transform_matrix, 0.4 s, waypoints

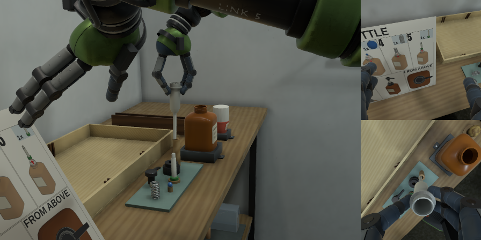R 590 -350 1002, 2 -1 -100, -75 -66 -1, 19, tips 0 -18 145, 12 18 147, -12 18 146. L 593 144 1076, 62 -23 -75, -38 -93 -3, 126, tips 0 75 145, 12 -74 147, -12 -74 147. Base. Camera 313 616 1188, 25 -93 -26, -97 -26 -3
right matrix: 0.658 -0.753 0.020 0.590 -0.753 -0.658 -0.008 -0.350 0.019 -0.010 -1.000 1.002; gripper: 0.019; thumb: 0.000 -0.018 0.145; index: 0.012 0.018 0.147; middle: -0.012 0.018 0.146
left matrix: 0.685 -0.377 0.623 0.593 -0.300 -0.926 -0.231 0.144 0.664 -0.029 -0.747 1.076; gripper: 0.126; thumb: 0.000 0.075 0.145; index: 0.012 -0.074 0.147; middle: -0.012 -0.074 0.147
base: 0.000 0.000 0.000

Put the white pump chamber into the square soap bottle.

right matrix: 0.619 -0.773 0.137 0.555 -0.775 -0.630 -0.055 -0.428 0.129 -0.072 -0.989 1.095; gripper: 0.004; thumb: 0.000 -0.012 0.143; index: 0.012 0.013 0.145; middle: -0.012 0.013 0.145
left matrix: 0.685 -0.377 0.623 0.593 -0.299 -0.926 -0.232 0.144 0.664 -0.027 -0.747 1.076
